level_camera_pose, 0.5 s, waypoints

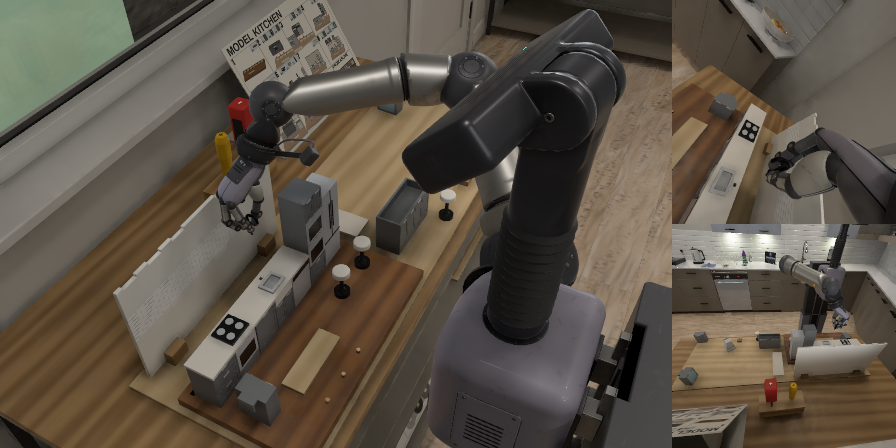R -168 727 764, 9 100 4, -77 9 -63, 2, tips 13 32 104, 20 44 106, 5 49 105, -8 36 47. Base. Camera 993, -3 69 72, 100 4 0
R458682441509600504423509437002t500500500i500500500m500500500r500500500 B500500500

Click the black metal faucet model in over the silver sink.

R459705442509600504422509438000t501510497i498496498m500492496
